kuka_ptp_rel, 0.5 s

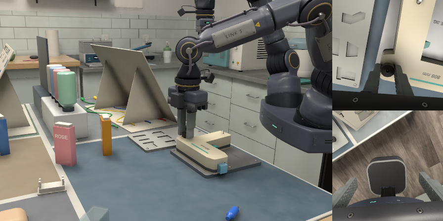R joints -29 27 6 80 -19 85 38, 444 -42 1102, 0 0 -100, 0 -100 0, 110. L joints 26 40 23 75 -38 68 -139, 548 347 914, 0 0 -100, -57 82 0, 24. Torso joints 494. Base. Camera 652 1169 1195, -6 -96 -26, -100 5 2

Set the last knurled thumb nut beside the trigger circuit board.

L: PTP_REL {A1 -1.62, A2 -1.72, A3 -0.49, A4 -0.67, A5 1.50, A6 2.25, A7 4.76}
L: GRIP(37.1)
